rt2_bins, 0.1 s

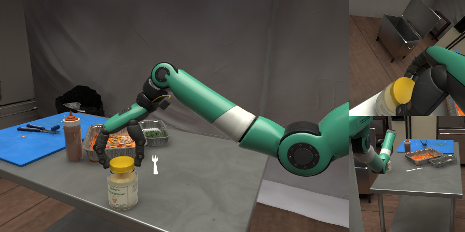R 836 71 134, 0 1 -100, 85 52 1, 63, tips 20 13 153, 29 97 154, 6 95 154. Camera 430 576 450, 42 -87 -28, -90 -44 2

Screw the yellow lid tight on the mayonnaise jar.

0 128 128 129 127 128 88 153 128 128 128 128 128 128 128 128 128
